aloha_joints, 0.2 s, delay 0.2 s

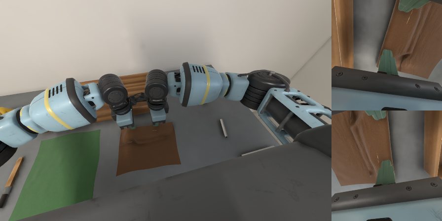R joints 96 24 -85 101 77 -87 -13, 454 -50 43, 0 8 -100, 100 -1 0, 0. L joints 95 22 -83 98 77 -89 -16, 465 49 43, -1 -7 -100, -100 1 0, 0. Torso joints 451. Base. Head -14 52. Camera 160 -19 499, 60 -15 -78, -25 -97 0
[1.654, 0.392, -1.443, 1.717, 1.336, -1.558, -0.283, 0.00, 1.681, 0.414, -1.485, 1.767, 1.352, -1.520, -0.223, 0.00, 0.451, 0.000, 0.000, 0.000, -0.250, 0.901]

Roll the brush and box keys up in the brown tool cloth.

[1.649, 0.389, -1.446, 1.713, 1.329, -1.554, -0.283, 0.02, 1.676, 0.411, -1.489, 1.762, 1.346, -1.515, -0.225, 0.00, 0.451, 0.000, 0.000, 0.000, -0.250, 0.901]
